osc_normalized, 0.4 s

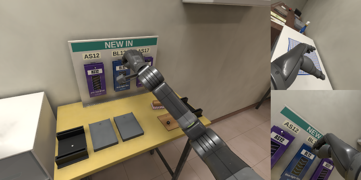R 689 -245 255, 83 1 -56, 56 0 83, 0, tips 15 43 124, 24 49 125, 6 47 123, -10 41 60, -22 40 54. L 591 319 222, 98 -1 -18, -1 -100 1, 96, tips 15 12 123, 21 -105 124, 4 -106 126, -13 -107 122, -28 -105 102. Base. Head -24 29. Camera 120 -36 502, 75 -36 -55, -40 -91 4

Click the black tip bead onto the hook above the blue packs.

[0.020, -0.003, -0.026, 0.000, 0.000, 0.000, 1.00, -0.008, -0.081, 0.037, 0.007, 0.033, 0.016, 0.004, 0.031, 0.017, 0.000, 0.002, 0.004, 0.000, 0.000, 0.000, -0.004, 0.000, 0.002, -0.001, -0.004, 0.000, -0.99, 0.000, 0.000, 0.000, 0.000, 0.000, 0.000, 0.000, 0.000, 0.000, 0.000, 0.000, 0.000, 0.000, 0.000, 0.000, 0.000, 0.000, 0.000, 0.000, 0.000]
